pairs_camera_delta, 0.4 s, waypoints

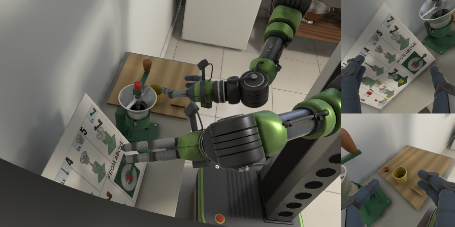R 20 -82 895, -62 -19 76, 77 -32 55, 77, tips 0 -48 145, 12 47 146, -12 47 146. L -40 82 650, -82 16 55, 56 5 83, 126, tips 0 75 145, 12 -74 147, -12 -74 147. Base. Camera 782, 7 -64 -77

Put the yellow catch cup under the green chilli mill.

R: position x=-16 y=+34 z=+81 rotation rx=+15.0 ry=-10.1 rz=-7.2 grip=+1 thumb thumb_x=+0 thumb_y=+0 thumb_z=+0 index index_x=+0 index_y=+0 index_z=+0 middle middle_x=+0 middle_y=+0 middle_z=+0 | L: position x=+0 y=+0 z=+0 rotation rx=+0.0 ry=+0.0 rz=+0.0
